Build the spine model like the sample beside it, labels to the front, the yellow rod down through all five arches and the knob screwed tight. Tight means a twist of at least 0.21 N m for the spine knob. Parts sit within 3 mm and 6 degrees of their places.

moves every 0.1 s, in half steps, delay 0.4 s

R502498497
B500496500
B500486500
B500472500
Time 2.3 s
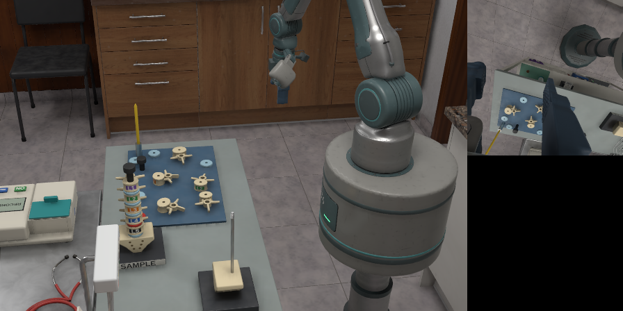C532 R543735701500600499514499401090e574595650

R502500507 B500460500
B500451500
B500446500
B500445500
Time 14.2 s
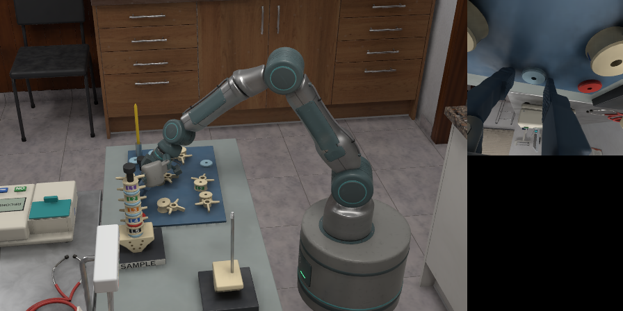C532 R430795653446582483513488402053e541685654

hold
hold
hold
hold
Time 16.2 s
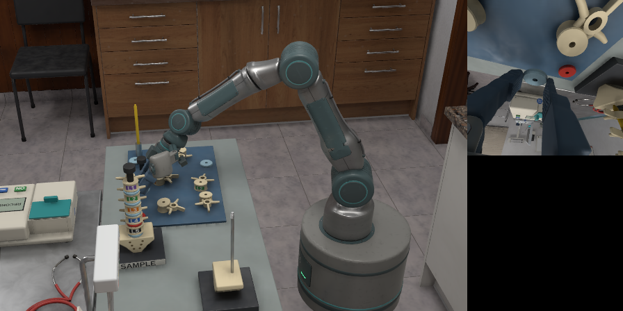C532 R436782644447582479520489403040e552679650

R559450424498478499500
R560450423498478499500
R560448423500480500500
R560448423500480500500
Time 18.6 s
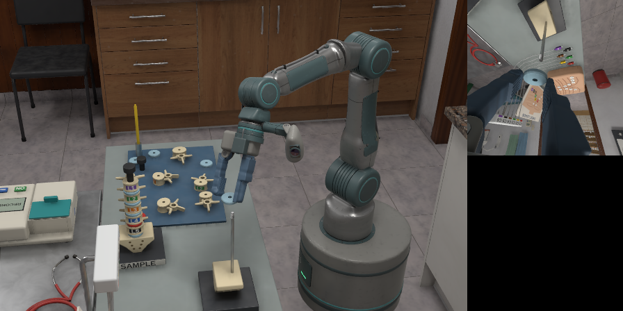C532 R507723549480583447586489451040e593669645

hold
R502494504
hold
hold
R503496502
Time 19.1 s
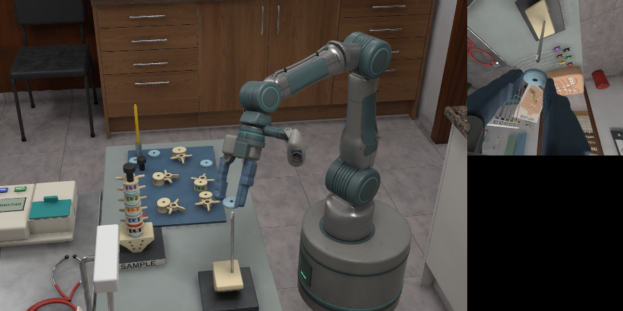C532 R508724548481583447587489451040e593669645

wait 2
R504514505
R506530509
R506530509
R502522507
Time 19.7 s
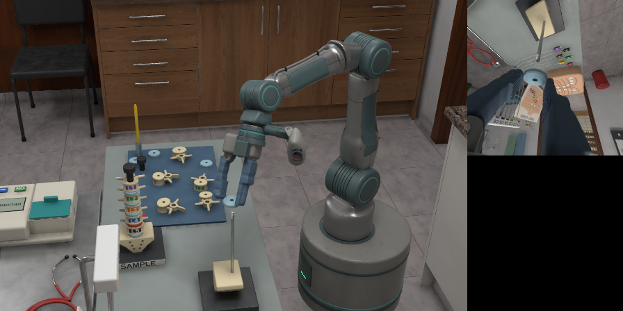C532 R508724548481583447587489451040e593669645

R502512504
hold
hold
hold
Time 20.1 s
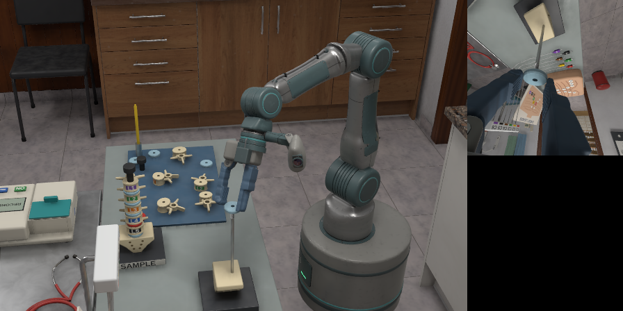C532 R509729550481583447587489451040e594669646

R502502501
R502506501
R502506501
R502504504
R502502504
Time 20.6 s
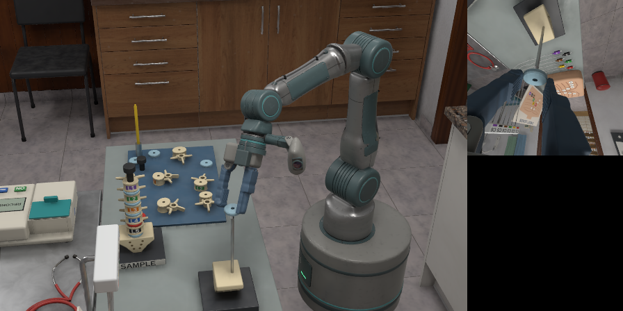C532 R509731550480583447587489451040e594669646

hold
hold
R502508501
R502520501
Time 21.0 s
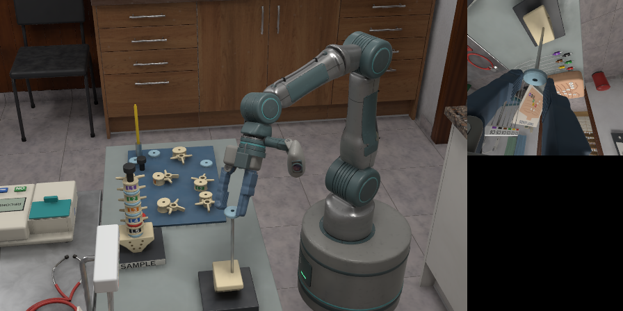C532 R509733550481583447587489451040e594669645

R502538501
R502552501
R502560501
R502562501
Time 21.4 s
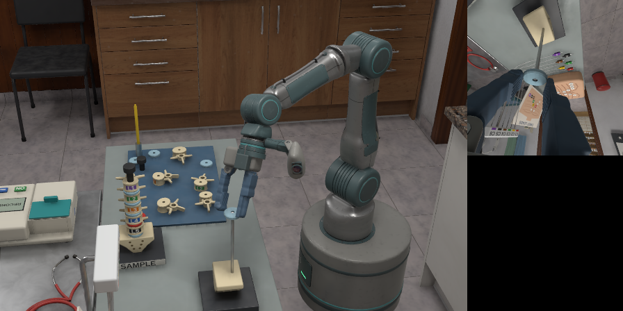C532 R509734550480583447587489451040e593669645

R502562501500498500500
R502562501
R502564501
R502564501
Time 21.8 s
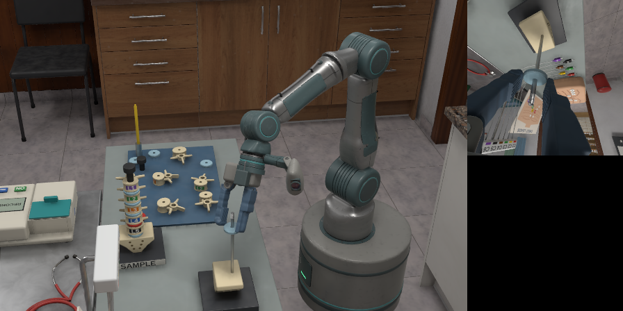C532 R509746550480583447586489451040e592669644

R500562500
R500560500
R502558501
R502552501
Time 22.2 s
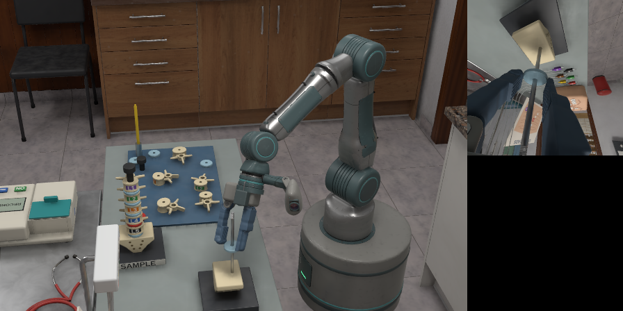C532 R509761550481583447587489452040e589670641

R500536503
R500520503
R502508501
hold
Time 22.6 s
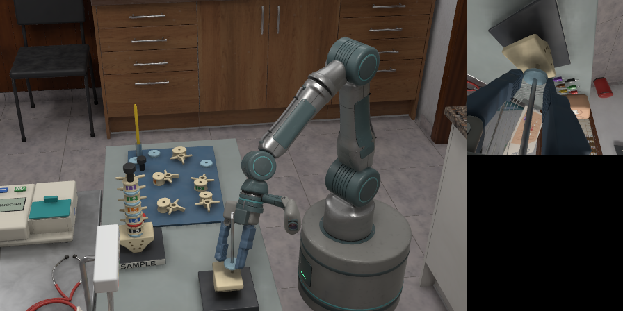C532 R509774550481583447587489452040e584670637

R502498501
hold
hold
hold
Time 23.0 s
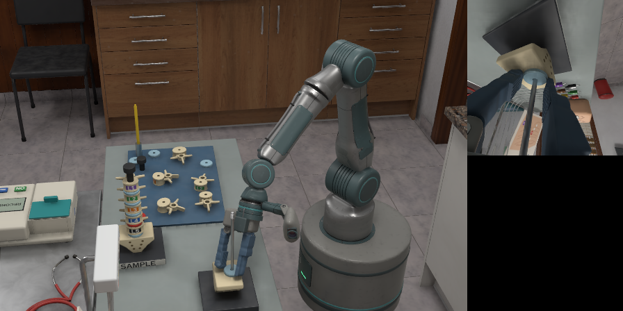C532 R508779550481583447587489451040e581671635

R500498503498500499513
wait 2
R499500502
hold
R503500500
R506500499
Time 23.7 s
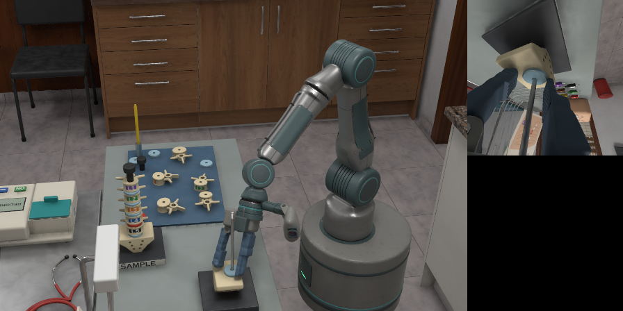C532 R509778550481582447587489452052e581671635

hold
hold
R512490514
R523478532
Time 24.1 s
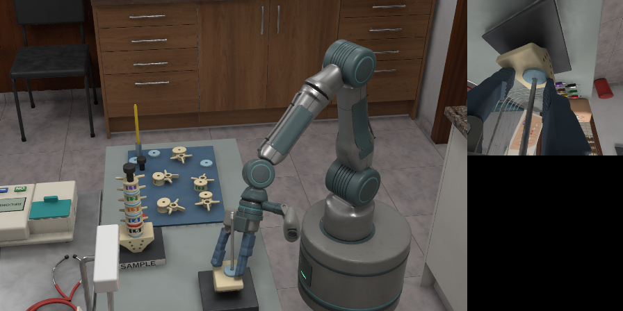C532 R509779550481582447587489451053e581671635

R532462557
R536456575500498500507
R523464592503494500500
R502480604506490499500
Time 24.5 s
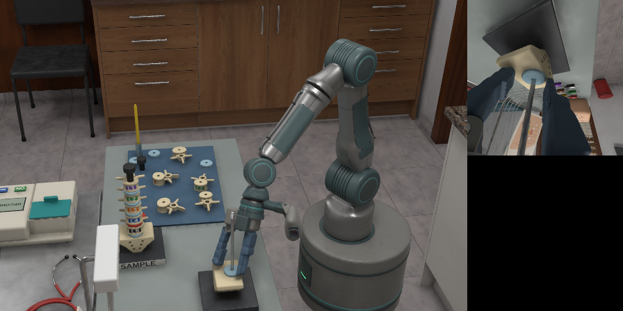C532 R510778551481583447587489452053e582671636

R481496608506488499500
R468506609508486499500
R464508608508484499500
R464508608510484500500
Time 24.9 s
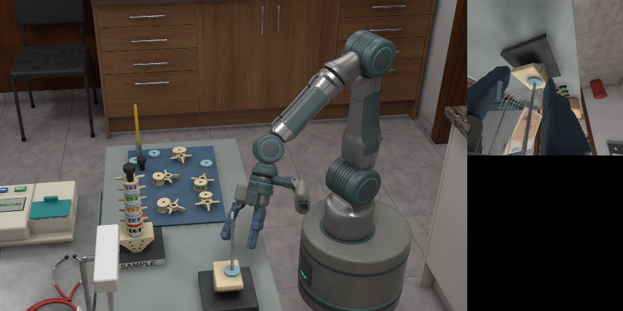C532 R516770569482583446588489454060e595669647

R466508609509486502500
R466508609509486502500
R466508609510486500500
R466508609510484500500
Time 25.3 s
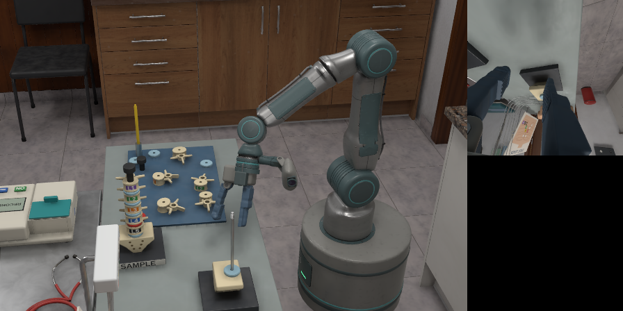C532 R509771592489584448593490464060e597669647

R466508609509484502500
R466508609509484502500
R466508609509486502500
R464508608509486502500
